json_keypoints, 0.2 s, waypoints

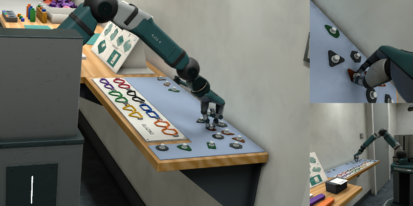R 68 -640 20, -4 -5 -100, 5 -100 4, 0, tips 14 36 124, 16 59 126, 6 44 66. Base. Camera -1384 203 653, 87 -37 -33, -36 -93 11
{"arm": {"points": [72.8, -634.3, 139.3, 67.3, -629.5, 19.1, 68.3, -649.9, 19.9], "thumb": [14.0, 36.0, 124.5], "index": [15.9, 59.0, 125.6], "middle": [6.5, 43.9, 66.0]}, "base": [0.0, 0.0, 0.000]}

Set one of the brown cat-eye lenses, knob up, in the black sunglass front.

{"arm": {"points": [59.9, -633.0, 138.4, 67.9, -629.1, 18.3, 65.9, -649.0, 19.2], "thumb": [16.3, 46.6, 121.4], "index": [17.6, 48.8, 122.2], "middle": [6.4, 43.9, 63.5]}, "base": [-0.2, 0.0, 0.000]}
